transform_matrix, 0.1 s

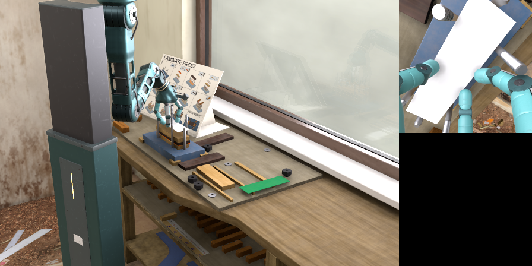R 399 80 143, 1 -3 -100, -96 28 -2, 42, tips 0 -47 153, 19 11 152, -16 9 150. Base. Camera -1153 -1324 926, 73 58 -37, 62 -78 0
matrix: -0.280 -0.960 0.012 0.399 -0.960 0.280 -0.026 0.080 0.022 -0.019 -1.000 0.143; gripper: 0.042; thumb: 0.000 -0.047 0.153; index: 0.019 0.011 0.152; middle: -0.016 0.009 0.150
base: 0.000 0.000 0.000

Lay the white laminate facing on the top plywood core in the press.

matrix: -0.281 -0.960 0.017 0.399 -0.960 0.280 -0.025 0.080 0.019 -0.023 -1.000 0.117; gripper: 0.027; thumb: 0.000 -0.041 0.152; index: 0.016 0.009 0.149; middle: -0.014 0.008 0.149
